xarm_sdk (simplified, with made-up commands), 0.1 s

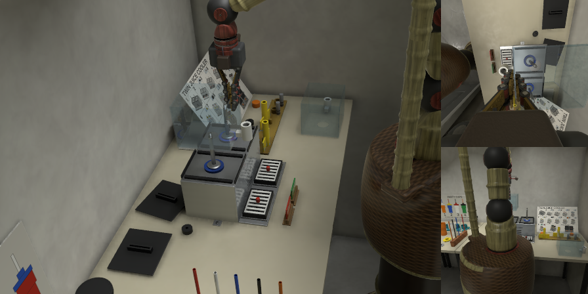R 415 406 402, 0 0 -100, 77 63 0, 3. Base. Camera -666 1104 1164, 70 -42 -58, -57 -82 -10
arm.set_servo_cartesian([415.3, 405.5, 402.5, -179.9, -0.3, 129.4])
arm.set_gripper_position(17)
base.move(0.0, 0.0, 0.0)

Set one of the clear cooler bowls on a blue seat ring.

arm.set_servo_cartesian([415.4, 405.8, 363.7, -180.4, -0.2, 129.1])
arm.set_gripper_position(2)
base.move(0.1, 0.1, 0.0)
